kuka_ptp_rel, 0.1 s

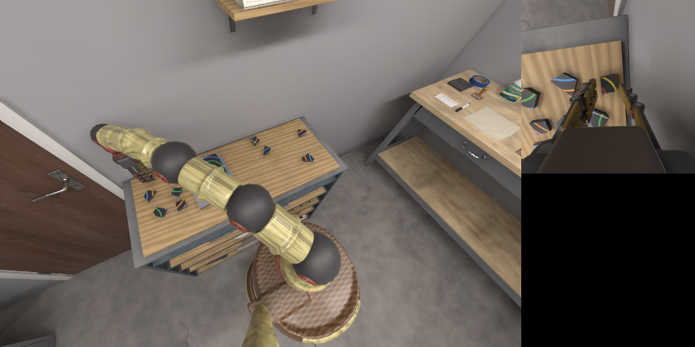R joints -34 61 12 39 0 68 -51, 717 464 64, 0 -1 -100, 100 -8 0, 48. Torso joints 274. Base. Camera 43 170 869, 46 -23 -86, -44 -90 1

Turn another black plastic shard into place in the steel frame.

PTP_REL {A1 -0.01, A2 0.40, A3 -0.25, A4 -0.42, A5 0.03, A6 0.34, A7 0.06}
